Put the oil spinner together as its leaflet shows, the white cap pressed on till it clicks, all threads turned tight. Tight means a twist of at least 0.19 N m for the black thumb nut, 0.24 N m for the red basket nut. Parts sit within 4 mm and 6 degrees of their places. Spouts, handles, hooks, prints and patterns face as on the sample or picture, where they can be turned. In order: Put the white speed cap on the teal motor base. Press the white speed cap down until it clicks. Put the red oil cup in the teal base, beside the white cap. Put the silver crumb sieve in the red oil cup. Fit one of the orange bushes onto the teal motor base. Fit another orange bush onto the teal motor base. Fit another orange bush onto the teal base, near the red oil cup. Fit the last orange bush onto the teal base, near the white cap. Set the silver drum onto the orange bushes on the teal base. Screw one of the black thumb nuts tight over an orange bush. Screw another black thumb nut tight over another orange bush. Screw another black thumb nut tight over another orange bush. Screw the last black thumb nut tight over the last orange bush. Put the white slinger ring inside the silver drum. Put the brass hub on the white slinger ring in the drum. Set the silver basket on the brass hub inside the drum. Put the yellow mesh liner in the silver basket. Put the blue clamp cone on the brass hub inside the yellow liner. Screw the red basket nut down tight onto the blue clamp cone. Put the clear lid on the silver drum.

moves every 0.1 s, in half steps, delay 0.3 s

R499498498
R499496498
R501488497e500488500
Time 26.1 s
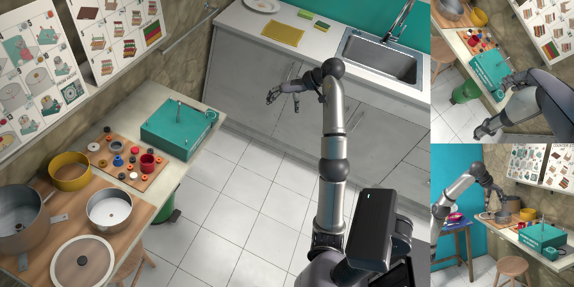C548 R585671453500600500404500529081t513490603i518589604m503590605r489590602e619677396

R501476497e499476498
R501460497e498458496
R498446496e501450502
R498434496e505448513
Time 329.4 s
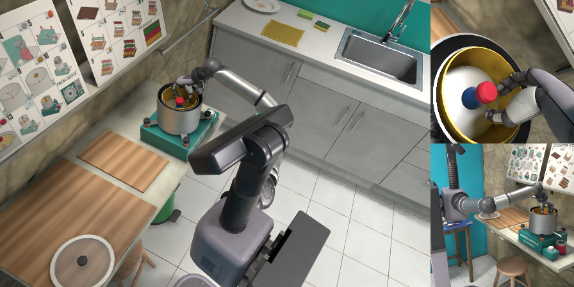C548 R499706491500600500410500544034t512516604i520563605m505562605r492534555e582675441

R553498531
R543498571t501501500
R509502575
R474502530m499494499
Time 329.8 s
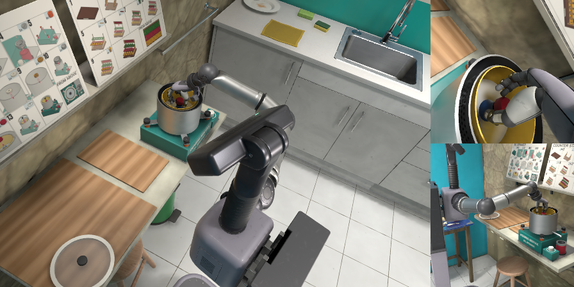C548 R498705481500600500410500544035t512516604i520563605m506564605r492534555e584677441

R447498463m500498500
R456496439
R494496461m500501500
R517496491
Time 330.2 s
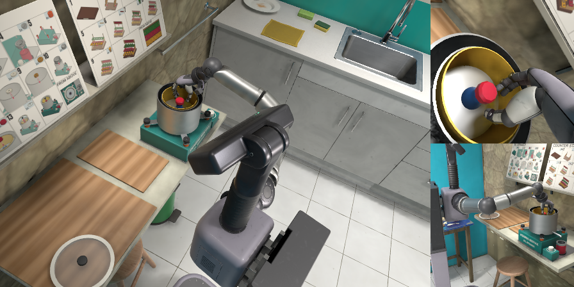C548 R499706491500600500410500544034t513516604i520563605m505562605r492534555e582676441

R521500509t503506500
Rt502504500
Rt501502500
Rt499500500
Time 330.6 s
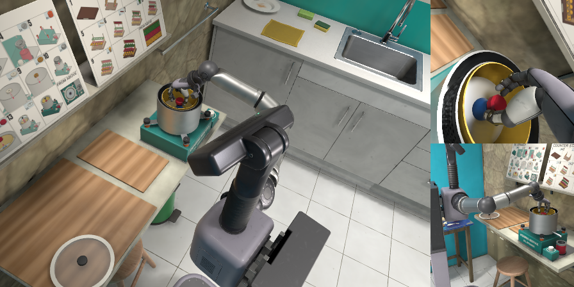C548 R497705485500600500410500544036t512514605i520563605m505563605r492534555e583675441

Rt499499500
R500498494
R499498475
R503500459
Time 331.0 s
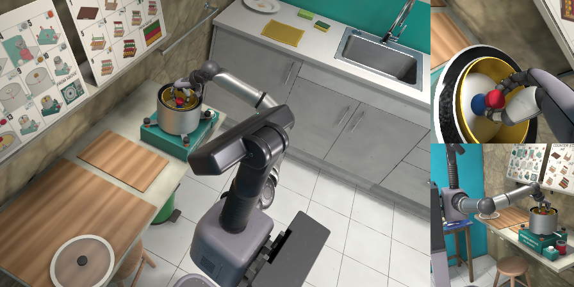C548 R499706486500600500410500544033t514517605i520563605m505563605r492534555e584676441

R521500492
R535500542m500497500
R517500566
R488500555m500492499
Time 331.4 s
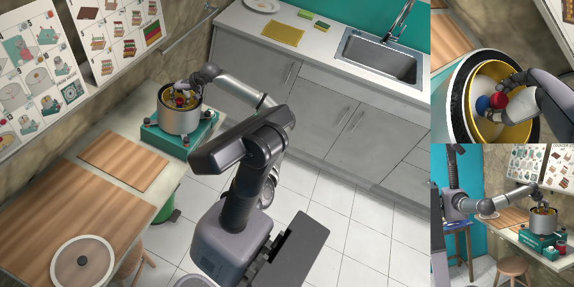C548 R499706483500600500410500544035t513516605i520563605m505566605r492534555e585677441

R458500498m500497500
R445498442m500499500
R471498420m500501500
R511496436
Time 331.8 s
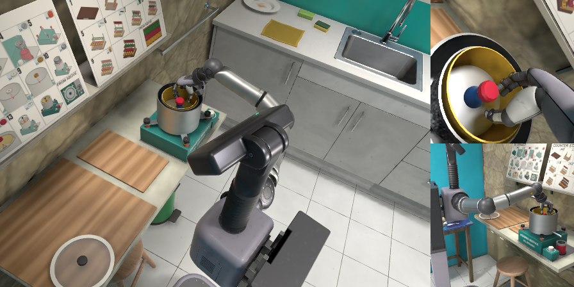C548 R501706491500600500410500544034t513516605i520563605m505562605r492534555e584676441

R542498499t505506500
R555498555t501502500
R526500577e482498507
R490502560
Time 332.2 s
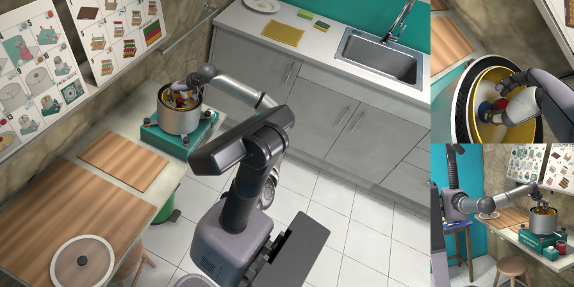C548 R497706481500600500410500544035t512515605i520563605m505562605r492534555e584675441

R459500497
R445498439
R473496419
R511496436
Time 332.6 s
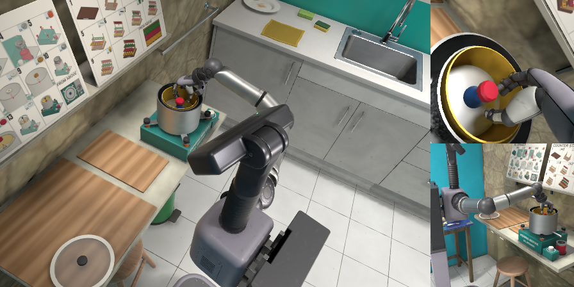C548 R501706490500600500410500544035t513516605i520564606m506563605r492534555e583676441

R542496499t505506500
R554500557t501502500
R526500577
R490502560
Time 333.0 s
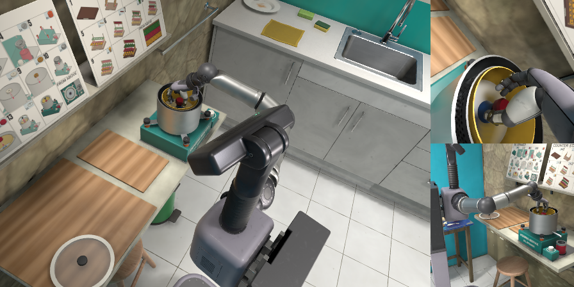C548 R497706481500600500410500544035t512515605i520563605m506563605r492534555e584675441

R459500497
R445498439
R473498419
R511496436
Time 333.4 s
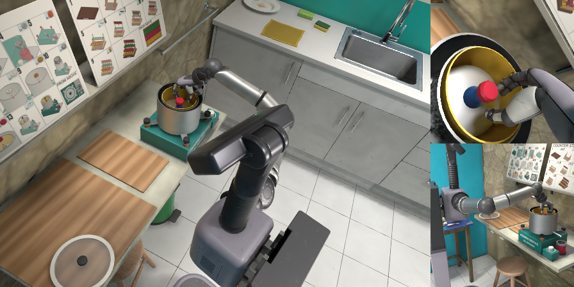C548 R500706491500600500410500544034t513516605i520563605m506563605r492534555e583676441

R542498499t505506500
R554500557t502502500
R526500577
R490502560t499500500
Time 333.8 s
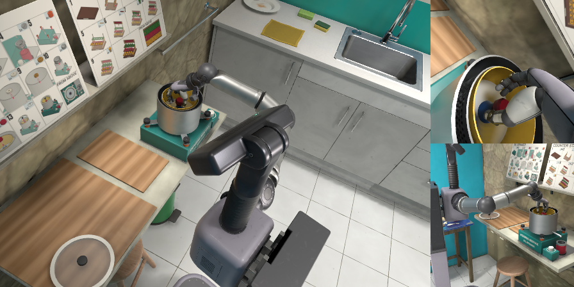C548 R496706482500600500410500544036t511515605i520563605m506563605r492534555e584675441

R459498497e466482509
R447496443
R472496445
R507496476t505503500
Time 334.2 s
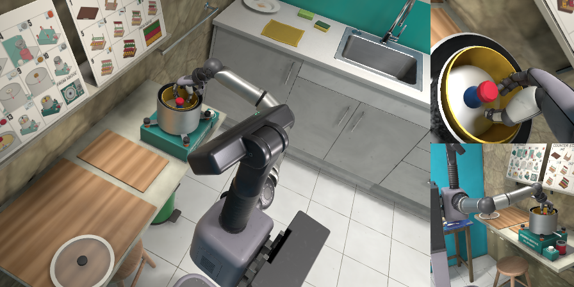C548 R500706491500600500410500544034t513516605i520563605m506563605r492534555e583675441

R521498504t506507499
hold
Rt502504499
Rt500502500
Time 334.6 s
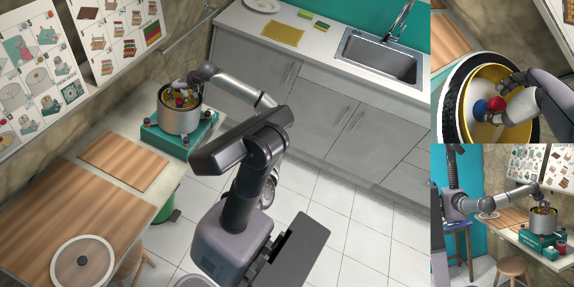C548 R496706484500600500410500544037t511513605i520563605m506563605r492534555e582675441

Rt499500500
Rt498499501
hold
R500498494t499499500
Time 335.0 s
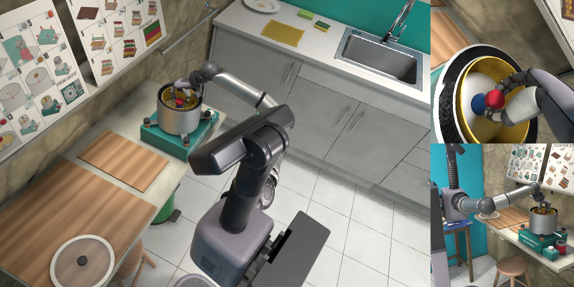C548 R499706486500600500410500544033t514517604i520563605m506563605r492534555e584676441

R499498472
R503500459
R521500492
R535500542
R517500566m500495499
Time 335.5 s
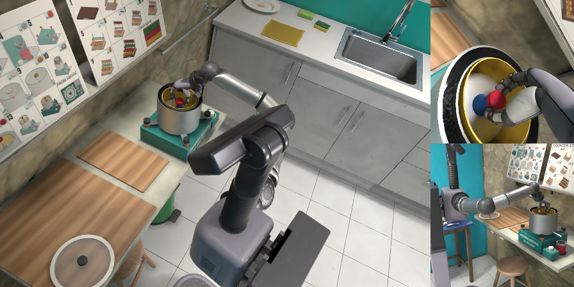C548 R499706484500600500410500544035t513516604i520563605m505564605r492534555e584676441

R488500555m499492499
R458500498i499494499m499497499
R445498442i500498500
R471498420m500501500
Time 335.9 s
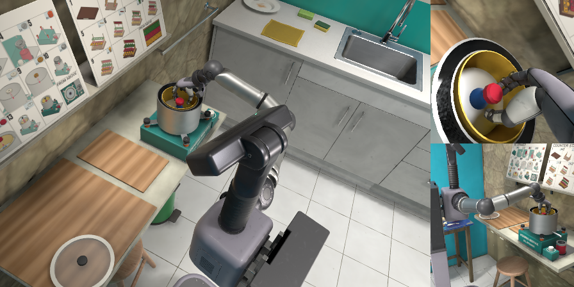C548 R501706489500600500410500544036t513516604i521566606m506564605r492534555e585677440

R511496436t504503500i500501500
R542498499t505506500
R554500557t502502500
R527500576t500501500
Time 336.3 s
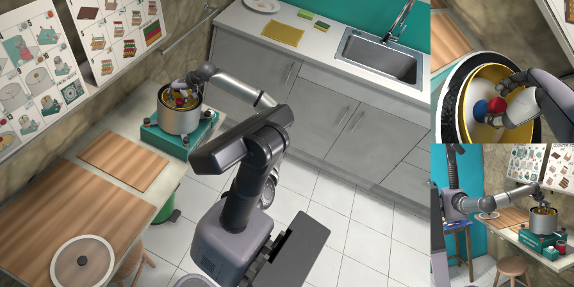C548 R496706483500600500410500544037t511513604i520562605m505562605r492534555e582674441

R490502560m499494499
R460500498i499495500
R445496439
R473496419
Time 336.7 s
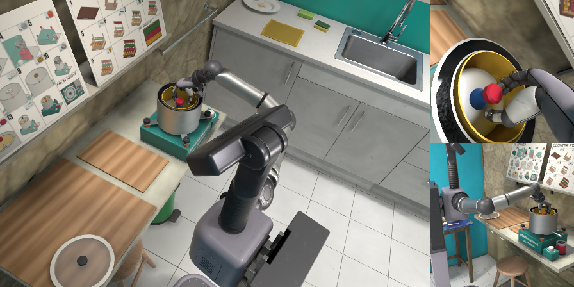C548 R501706487500600500410500544038t513516604i521567605m505565605r492534555e585676440

R511496436t505503500
R542498499t505506500
R554500557t501502500
R526500577m500499500e482498507
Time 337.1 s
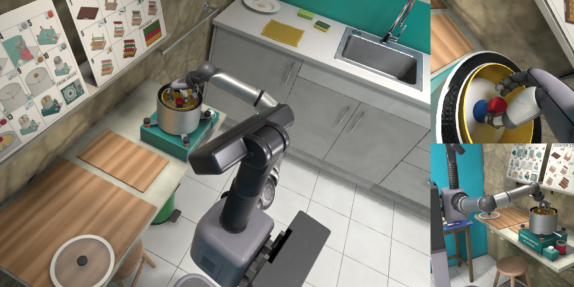C548 R496706483500600500410500544037t511513604i520562605m505562605r492534555e582673441

R490502560m499493499
R460500498
R445498439m500499500
R471496420
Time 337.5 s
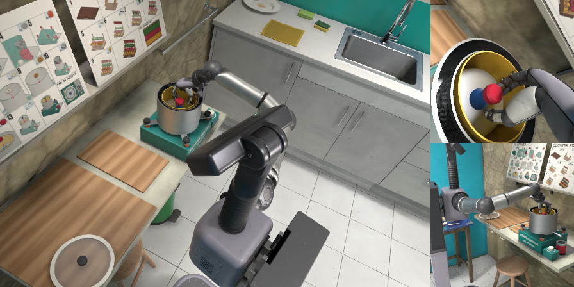C548 R501706489500600500410500544036t513516604i521565606m505564605r492534555e585676440

R511496436t504503500m500501500
R542496499t505506500
R554498557t502502500
R526500577
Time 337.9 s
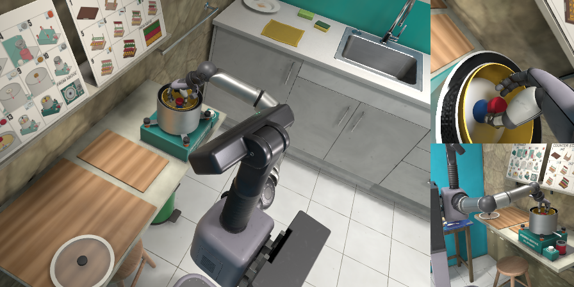C548 R496706483500600500410500544037t510513604i520562606m505562605r492534555e582674441

R490502560t499500500m499494499
R459500497
R447498443
R473498444
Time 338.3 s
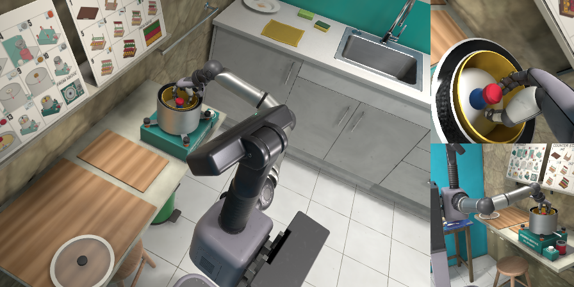C548 R501706489500600500410500544036t513516604i521565606m505564605r492534555e585676440

R507496476t504503500
R520496502t506507500
R519500512t504505500
Rt501502500
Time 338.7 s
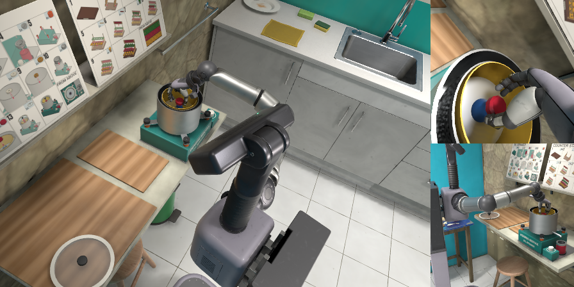C548 R496706485500600500410500544038t509512605i520562606m505563605r492534555e582673441

hold
R500498497t499499500
hold
Rt499505500i500494500m500495500
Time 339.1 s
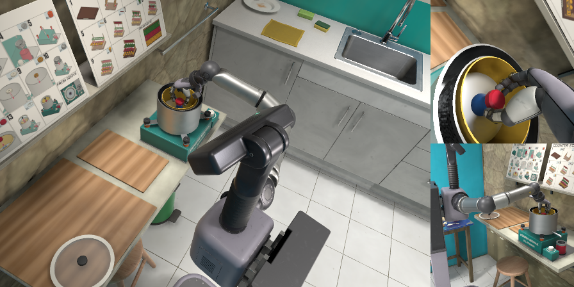C548 R499706486500600500410500544033t514517605i520562606m505562605r492534555e584674440

hold
Ri500497500m500495500
Rt500507499i499496499m500498499
Rt502519495i498491497m500493497r500500498
Rt503529489i498485495m500487494
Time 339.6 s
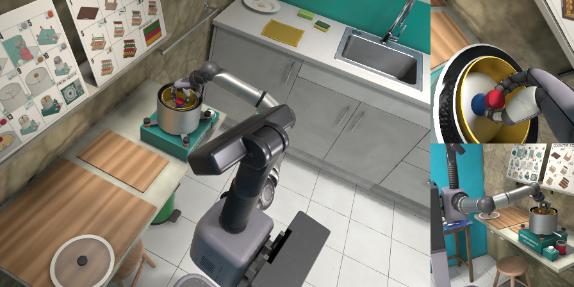C548 R499706486500600500410500544030t513518605i520561606m505561605r492534555e584674440

R500498497500508500500t503530488i498484495m499486494r500500497
R499498499500524500500t503530488i498483495m499485494
R499496499500540500500r500500498
R499496499500548500500m500486495r500500498
R500496500500552500500r500500498e497496500
R500496500500554500500
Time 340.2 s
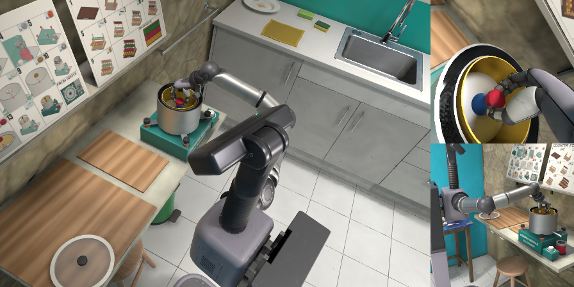C548 R499706486500600500412500548026t512521604i521559605m504559604r492534552e584674440

R500496500500546500500t507530488r500500498
hold
hold
Rt509530488r500501498
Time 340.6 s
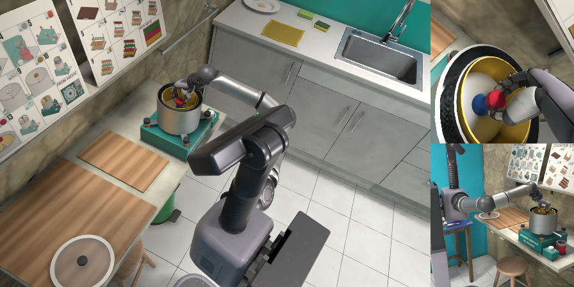C548 R499706486500600499428500569025t509521604i521558605m504559605r492534550e584674440

hold
hold
R499498499501518499500
R499498499500534500500t510530488i496483495r499501500
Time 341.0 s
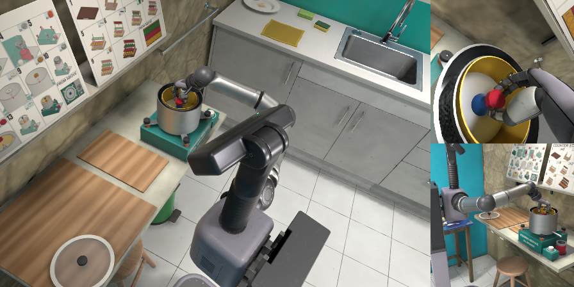C548 R499706486500600500437500578025t509521604i521558605m504558604r492535548e583673440

R499496499500548500500
R499496499500554500500
R499496499500556500500t511531488
R499498499501556499500
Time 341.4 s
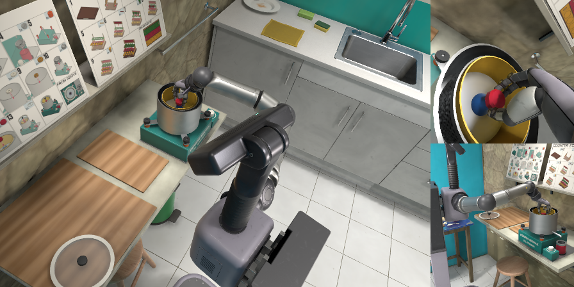C548 R499706486500600500445500583025t509521604i521558605m504558604r491536547e583672440

R499498499501556499500
R499498499500552500500
R499496499500540500500e473484502
Rt513531487
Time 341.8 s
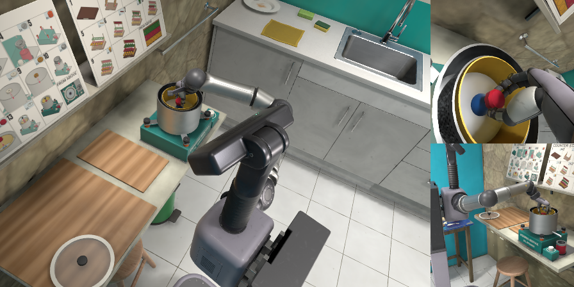C548 R499706486500600500471500596025t509520604i520558605m504557604r491536547e579668440

hold
hold
Rt515531487m500488496
hold
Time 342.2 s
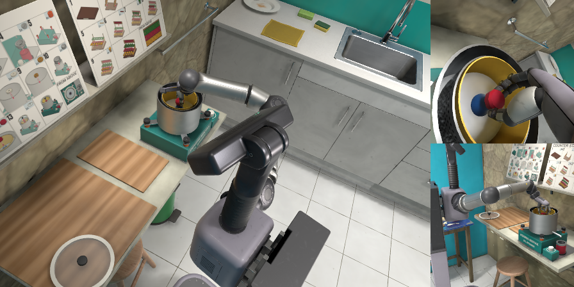C548 R499706486500600500490500600025t508520604i520558605m504557604r491536547e575665440

Rt509517496i499491498m500494498
Rt499500500i500499500m499500500
R497494500t500499500i500501500m500501500
Rt500498500i499503500m500503500
R497486494t501497500i499504500m500504500
R496470490500498500500t503493500i500508500m500508500r500499502
R491452478500494500500t505493500i500506500m500506500r500499504
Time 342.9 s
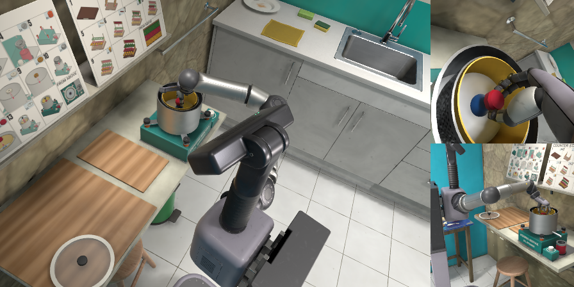C548 R499706486500600500492500600028t506518604i520559606m504558605r491536547e574664440

R484436456500488500500t504496500r500499504
R473434430500480500500t503499500m501501500r501499505
R461442402500474500500t501501500r501499504
R454464384500468500500t501501500r500499504e493478490
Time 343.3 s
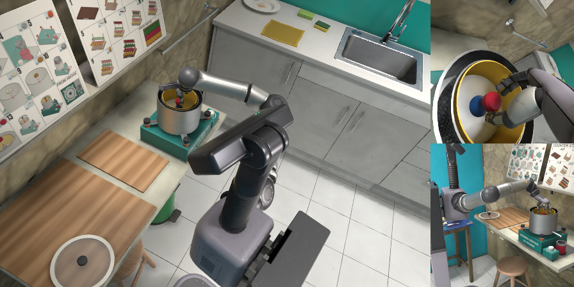C548 R498704486500600500491500600038t508513604i520565606m505564605r491535548e574663440

R446486371500464500500e489482492
R445506367500462500500r500500501e483484495
R445520364500462500500e477482495
R445532364499462499500e470482496
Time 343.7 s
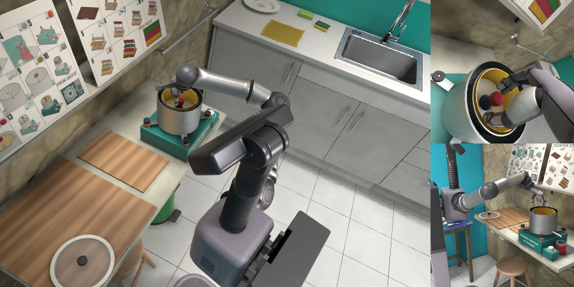C548 R493694473499600500479500598043t512511604i520567606m505566605r492534554e573659438

R446540365499462499500
R448546367499462499500
R446550368500462500500
R446552368500462500500
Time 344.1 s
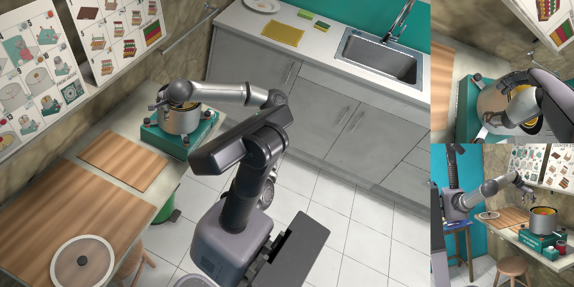C548 R484696452500600501459499591042t512512604i520567606m505566605r492534555e570656437

R448554370499464501500e428480489
R448554370499464501500e419484486
R448556370499464501500e411486483
R446556371500462500500e403486477
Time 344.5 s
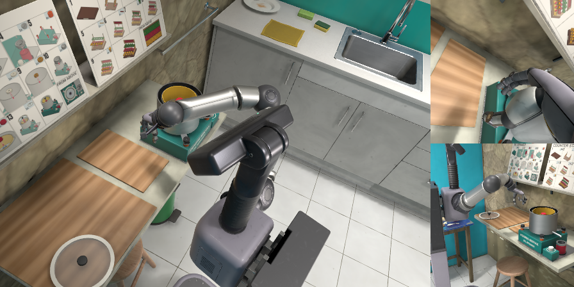C548 R477702434500600501443500582042t512512604i520567606m505566605r492534555e562651435

R446556371499462499500e398490471
R448556370499462499500e393496464
R448556370497464500500e393502458
R448556370499464501500e391508451
